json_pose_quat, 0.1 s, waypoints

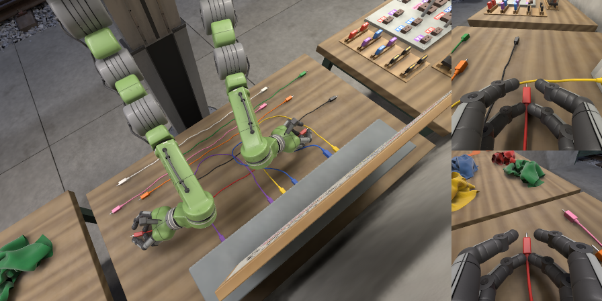R 557 -442 41, -35 -79 -50, -91 41 0, 20, tips 18 -18 146, 18 18 146, -18 9 145, -18 -9 145. L 606 191 41, -3 87 -50, 100 3 0, 20, tips 18 18 147, 18 -18 147, -18 -9 144, -18 9 144. Base. Camera 796 -205 710, -40 19 -90, 59 80 -10
{"right": {"position": [0.557, -0.442, 0.041], "rotation": [0.418, 0.473, -0.727, 0.271], "gripper": 0.020, "thumb": [0.018, -0.018, 0.146], "index": [0.018, 0.018, 0.146], "middle": [-0.018, 0.009, 0.145], "ring": [-0.018, -0.009, 0.145]}, "left": {"position": [0.606, 0.191, 0.041], "rotation": [0.360, -0.602, -0.622, -0.349], "gripper": 0.020, "thumb": [0.018, 0.018, 0.147], "index": [0.018, -0.018, 0.147], "middle": [-0.018, -0.009, 0.144], "ring": [-0.018, 0.009, 0.144]}, "base": [0.000, 0.000, 0.000]}

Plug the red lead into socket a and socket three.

{"right": {"position": [0.548, -0.447, 0.075], "rotation": [0.417, 0.474, -0.726, 0.272], "index": [0.018, 0.018, 0.147], "middle": [-0.018, -0.008, 0.136], "ring": [-0.018, 0.008, 0.136]}, "left": {"position": [0.593, 0.187, 0.074], "rotation": [0.360, -0.601, -0.622, -0.349], "middle": [-0.018, 0.008, 0.135], "ring": [-0.018, -0.008, 0.136]}}
